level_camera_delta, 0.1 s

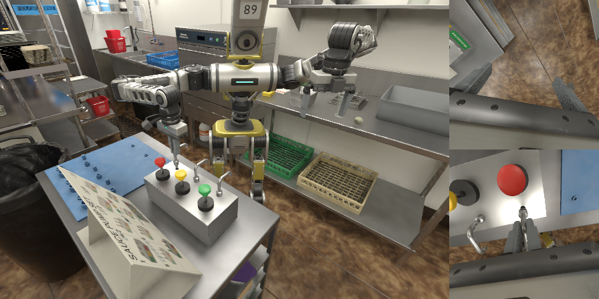R -183 452 673, -1 100 1, -77 -2 64, 10. L 301 273 618, 0 100 0, 100 0 5, 110. Base. Camera 646, 0 55 83, 100 0 0

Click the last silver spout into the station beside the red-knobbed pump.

R500511500500500500490 L500500500 B500500500
